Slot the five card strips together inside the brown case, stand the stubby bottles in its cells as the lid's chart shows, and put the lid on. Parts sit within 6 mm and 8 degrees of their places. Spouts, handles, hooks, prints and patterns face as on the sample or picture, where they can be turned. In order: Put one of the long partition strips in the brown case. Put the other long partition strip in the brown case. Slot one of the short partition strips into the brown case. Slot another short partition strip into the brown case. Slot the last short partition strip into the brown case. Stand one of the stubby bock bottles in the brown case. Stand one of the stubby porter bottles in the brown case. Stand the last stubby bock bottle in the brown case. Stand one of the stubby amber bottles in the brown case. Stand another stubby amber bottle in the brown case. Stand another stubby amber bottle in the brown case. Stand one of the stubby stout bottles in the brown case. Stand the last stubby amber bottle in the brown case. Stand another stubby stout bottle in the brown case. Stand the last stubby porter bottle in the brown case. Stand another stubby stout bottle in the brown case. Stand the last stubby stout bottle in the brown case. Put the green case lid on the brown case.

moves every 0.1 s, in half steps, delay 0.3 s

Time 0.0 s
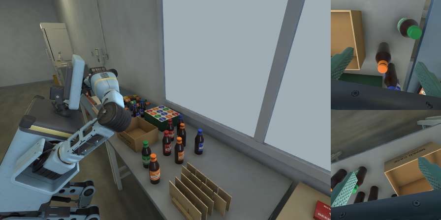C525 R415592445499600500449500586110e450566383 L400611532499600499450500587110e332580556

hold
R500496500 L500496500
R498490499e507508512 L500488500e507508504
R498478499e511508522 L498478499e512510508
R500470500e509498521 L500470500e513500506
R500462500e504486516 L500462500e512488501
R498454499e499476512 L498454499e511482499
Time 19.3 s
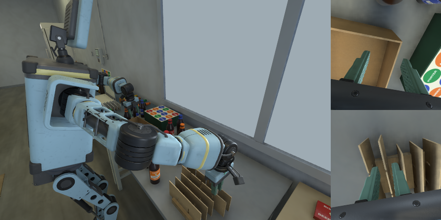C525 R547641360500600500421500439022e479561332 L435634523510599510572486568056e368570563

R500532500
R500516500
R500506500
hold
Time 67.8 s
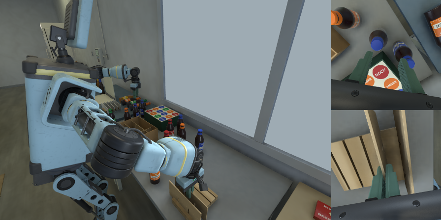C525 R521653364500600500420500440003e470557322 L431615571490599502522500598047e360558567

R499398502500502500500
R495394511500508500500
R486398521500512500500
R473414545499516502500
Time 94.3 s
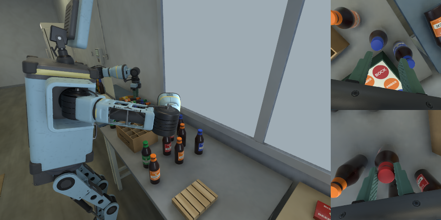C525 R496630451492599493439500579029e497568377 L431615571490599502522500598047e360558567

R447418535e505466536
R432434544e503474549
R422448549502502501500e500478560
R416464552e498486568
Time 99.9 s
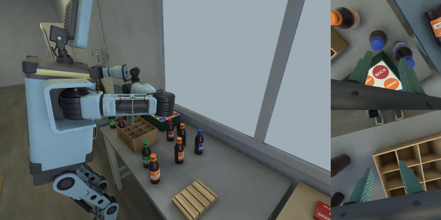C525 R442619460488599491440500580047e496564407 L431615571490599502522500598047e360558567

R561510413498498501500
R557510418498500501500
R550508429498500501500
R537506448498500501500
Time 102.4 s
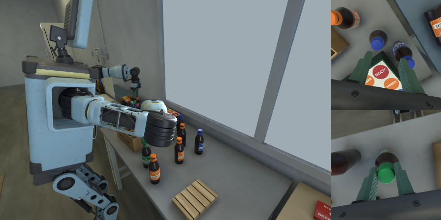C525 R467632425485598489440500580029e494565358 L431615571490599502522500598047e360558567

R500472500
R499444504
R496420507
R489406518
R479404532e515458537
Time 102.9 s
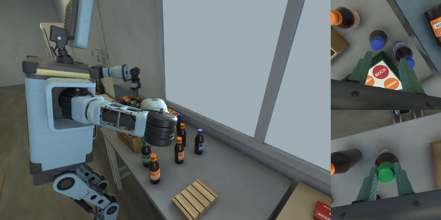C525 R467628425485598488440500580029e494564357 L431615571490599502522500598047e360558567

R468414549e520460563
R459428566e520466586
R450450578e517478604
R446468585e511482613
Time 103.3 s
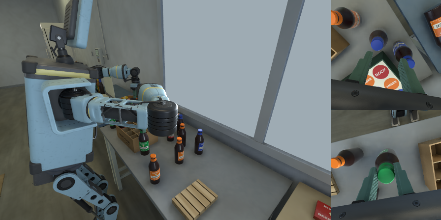C525 R464608430485598488439500580029e496557362 L431615570490599502522500598047e360558567

R441486588e504490617
R441494588e493494616
R441498590e484496614
R441500588502500501500e477496608
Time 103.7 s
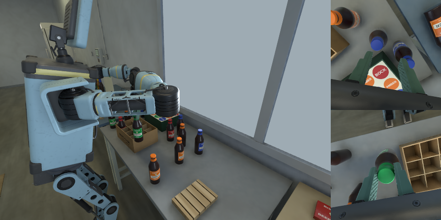C525 R453599447485598488439501579029e499551383 L431615571490599502522500598047e360558567

R445502580e472498596
R453502572e471500583
R467500553e476498558
R479500532e485500533
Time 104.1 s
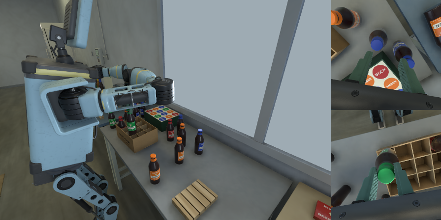C525 R440599466485598488439500579029e496550408 L431615571490599502522500598047e360558567

Re494498513
R498498501
hold
hold
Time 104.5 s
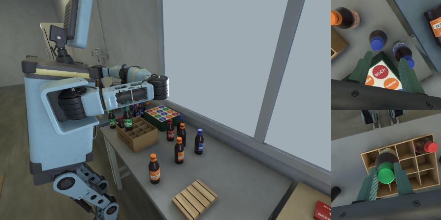C525 R433600476485598488439500579029e490550422 L431615571490599502522500598047e360558567

R502510501
R502524501
R502536501
R502542501
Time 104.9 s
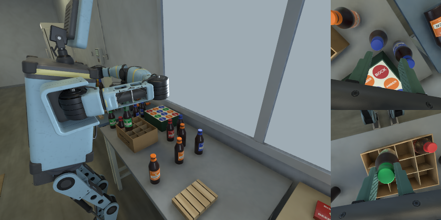C525 R433600476485598489439500579029e490550423 L431615571490599502522500598047e360558567

R500548500
R500554500
R500566500
R500576500e496538499
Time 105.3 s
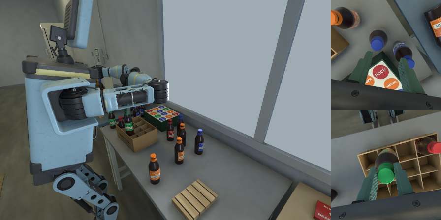C525 R433609476485598489439500580029e490555422 L431615571490599502522500598047e360558567

R500570500e496534501
R500554500e496528501
R501538498e496520499
R500526500500500500518e496512499
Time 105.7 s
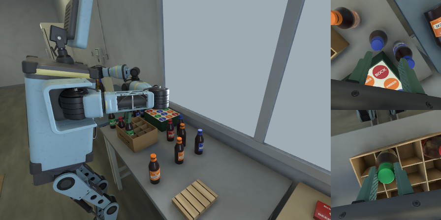C525 R433624476485598489439500580029e490563422 L431615571490599502522500598047e360558567

R500512500
hold
hold
R500500500
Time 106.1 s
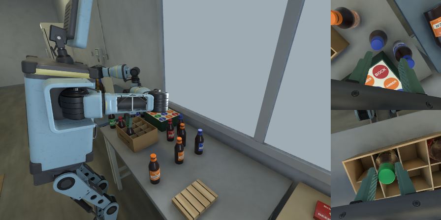C525 R433632476485598489439500580040e489567422 L431615571490599502522500598047e360558567

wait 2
R500486500
R500470500
R504442501
R510424503
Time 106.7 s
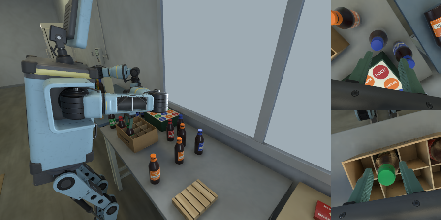C525 R433632476485598488440500580047e489568422 L431615571490599502522500598047e360558567

R533424507501500498500
R559442510
R585472515503500497500
R603502518
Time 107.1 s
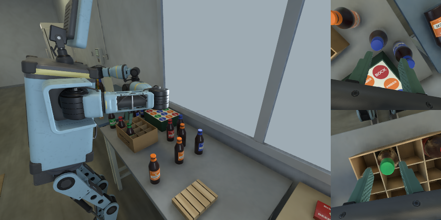C525 R434621476485598489440500580047e490562422 L431615571490599502522500598047e360558567

R611518520501500496500e511498474
R609522519501500496500e507498481
R608520521503500495500
R609520519
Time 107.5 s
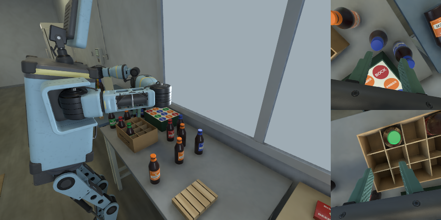C525 R451614479487599490439500580047e493558416 L431615571490599502522500598047e360558567

R609522519501500496500
R607522519501500496500
R601520519503500497500
R589516516503500497500
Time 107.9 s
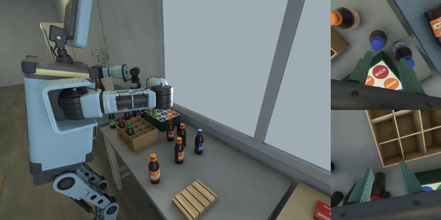C525 R475618484489599492440500580047e494558412 L431615571490599502522500598047e360558567

R565512511501500496500e493498517
R539508509
R517504505
hold
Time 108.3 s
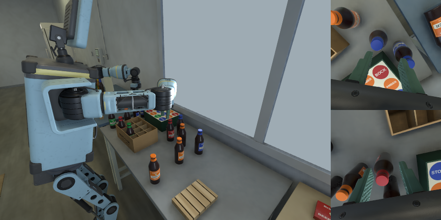C525 R497622488490599493440499580047e493561415 L431615571490599502522500598047e360558567

hold
hold
R502506501
R502516501
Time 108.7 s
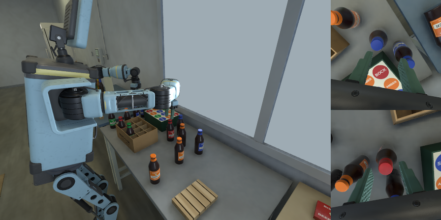C525 R502624489491599493440500580047e492560417 L431615571490599502522500598047e360558567

R502528501
R504536499
R504532499
R502522501
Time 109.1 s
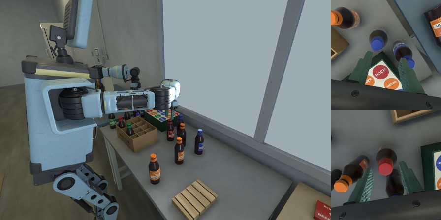C525 R502625489492599494440500580047e492561417 L431615571490599502522500598047e360558567

hold
hold
R500500500500500500460
R500500500500500500460
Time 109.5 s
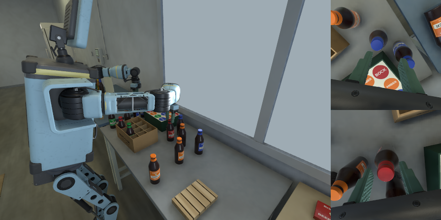C525 R503631489491599493440500580047e491565418 L431615571490599502522500598047e360558567

R500500500500500500460
hold
R500498500
R500488500
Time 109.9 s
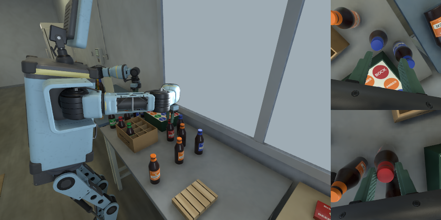C525 R503632489491599493440500580029e491565418 L431615571490599502522500598047e360558567

R500472500
R498442499
R494418500e508456492
R487402501e507446489
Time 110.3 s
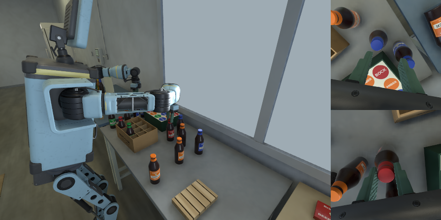C525 R503631489491599493440500580028e492565418 L431615571490599502522500598047e360558567

R476398498e507448489
R457404497e504454485
R436422493e504462485
R415450492e504474486
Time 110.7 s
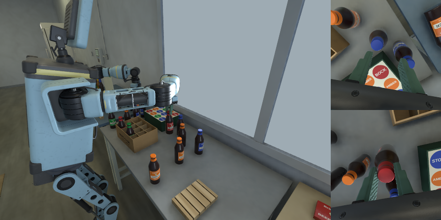C525 R501613489492599493440500580028e493557416 L431615571490599502522500598047e360558567

R404480488500500500500e503490490
R403494490e501498496
R413498491502500501500e499498502
R438502493e499502504
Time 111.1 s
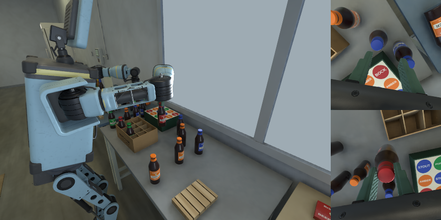C525 R486599487492599493439501580028e494548414 L431615571490599502522500598047e360558567

R464500496e499500504
R484500500e499500504
Re499500502
hold
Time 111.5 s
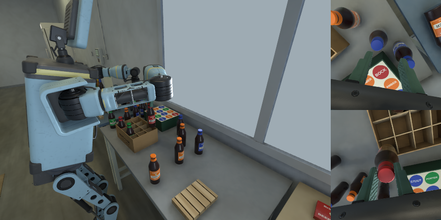C525 R470599485492600494439500579028e494548413 L431615571490599502522500598047e360558567

hold
R498510499
R496522499
R498534499
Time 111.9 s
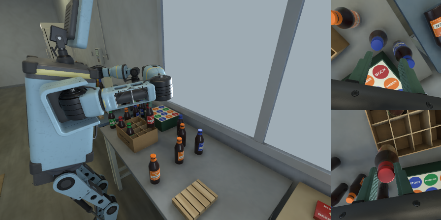C525 R468600485492599494439500580028e494548414 L431615571490599502522500598047e360558567

R500542500
R500550500
R498554499
R500566500
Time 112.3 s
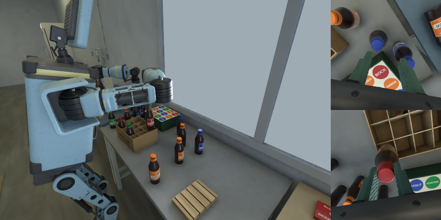C525 R468605485492599494439500580028e494551414 L431615571490599502522500598047e360558567

R500576500e495534503
R498572499e495530503
R500554500e495526503
R498540499e497522503
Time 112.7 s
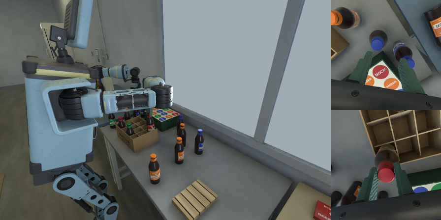C525 R468619485492599494440500580028e494558414 L431615571490599502522500598047e360558567

R500526500500500500519e498512501
R500512500
hold
hold
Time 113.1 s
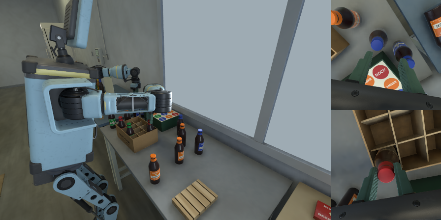C525 R468631485492599494439500580028e493564415 L431615571490599502522500598047e360558567

hold
hold
R500488500
R500472500
R501450498
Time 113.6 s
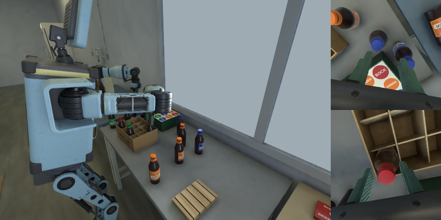C525 R468632485492599494440500580047e493565415 L431615571490599502522500598047e360558567

R500434492
R503436472498500501500
R506454446
R511480422499500502500e522484427
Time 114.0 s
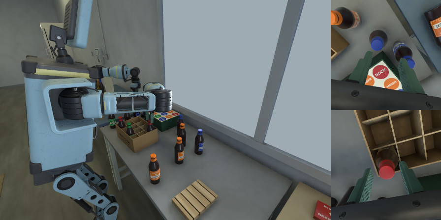C525 R468626485492599494440500580047e493562414 L431615571490599502522500598047e360558567

R514500404499500504500e521494408
R514510396497500503500e515502400
R514510396497500503500e507502398
R514510396497500503500
